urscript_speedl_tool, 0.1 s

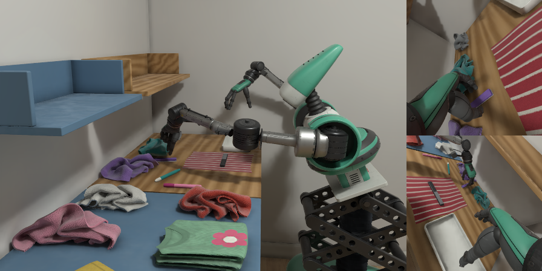R 179 307 1897, 1 100 -1, -93 0 -36, 96, tips 15 -12 123, 21 106 124, 4 106 125, -13 107 122, -28 104 102. L -147 458 1634, -24 97 -3, 11 0 -99, 42, tips 15 -18 124, 23 -75 125, 6 -76 125, -10 -40 66, -21 -39 60. Base. Camera 511, 0 23 97, 100 0 0

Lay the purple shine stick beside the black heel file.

speedl(in_tool([0.000, 0.000, 0.000, 0.00, 0.00, 0.00]), a=5) # right
rq_move(0) # right
set_thumb([0.000, 0.000, 0.000]) # right
set_index([0.000, 0.000, 0.000]) # right
set_middle([0.000, 0.000, 0.000]) # right
set_ring([0.000, 0.000, 0.000]) # right
set_little([0.000, 0.000, 0.000]) # right
speedl(in_tool([-0.025, -0.011, 0.030, -0.02, 0.00, 0.02]), a=5) # left
rq_move(143) # left
set_thumb([0.000, 0.000, 0.000]) # left
set_index([0.000, 0.000, 0.000]) # left
set_middle([0.000, 0.000, 0.000]) # left
set_ring([0.000, 0.000, 0.000]) # left
set_little([0.000, 0.000, 0.000]) # left
set_base([0.000, 0.000, 0.00])
